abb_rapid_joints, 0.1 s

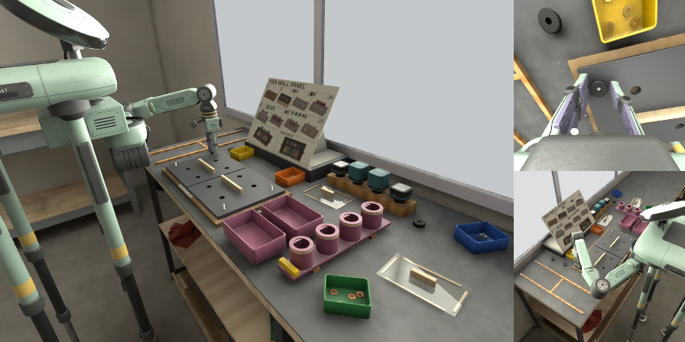R joints -84 96 74 122 76 100 153, 590 152 52, 0 0 -100, -23 -97 0, 36. Torso joints 581. Base. Camera 77 -1019 514, 48 77 -42, 83 -55 -7
MoveAbsJ [-84.0,96.1,74.2,121.9,76.5,100.1,153.4], vmax, fine, tool0;
g_MoveTo 36.0;
Set_torso [580.6];
Set_base [0.0,0.0,0.0];

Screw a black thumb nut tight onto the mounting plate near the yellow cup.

MoveAbsJ [-84.3,97.2,74.8,121.9,75.9,99.0,142.2], vmax, fine, tool0;
g_MoveTo 43.0;
